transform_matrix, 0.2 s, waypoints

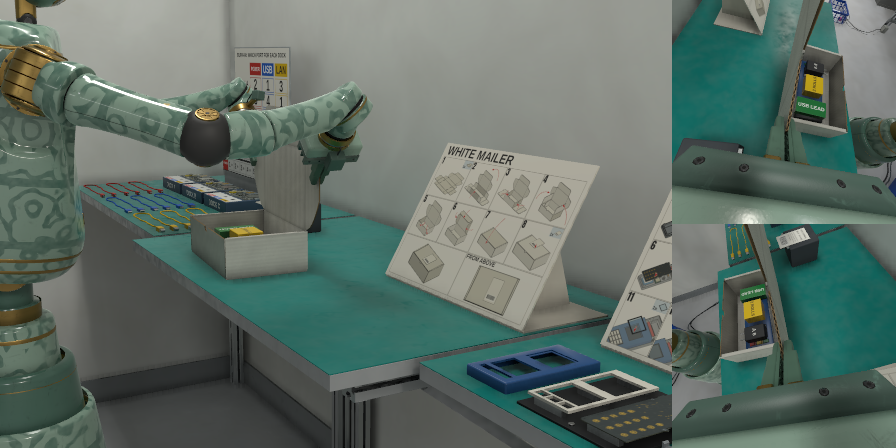R 582 -221 205, 1 71 -71, 100 0 0, 2. L 581 159 197, -1 -72 -69, -100 0 2, 2. Base. Camera -61 -1791 450, 39 90 -20, 92 -40 0
right matrix: 0.002 1.000 0.005 0.582 0.707 -0.005 0.707 -0.221 0.707 0.002 -0.707 0.205; gripper: 0.002
left matrix: 0.016 -1.000 -0.008 0.581 -0.693 -0.005 -0.721 0.159 0.720 0.017 -0.693 0.197; gripper: 0.002
base: 0.000 0.000 0.000

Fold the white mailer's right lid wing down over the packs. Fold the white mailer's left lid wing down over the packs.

right matrix: 0.145 0.978 0.149 0.571 0.695 -0.208 0.688 -0.221 0.704 0.003 -0.710 0.205; gripper: 0.000
left matrix: 0.152 -0.978 0.142 0.570 -0.678 -0.208 -0.705 0.158 0.720 0.011 -0.694 0.197; gripper: 0.000
base: 0.000 0.000 0.001
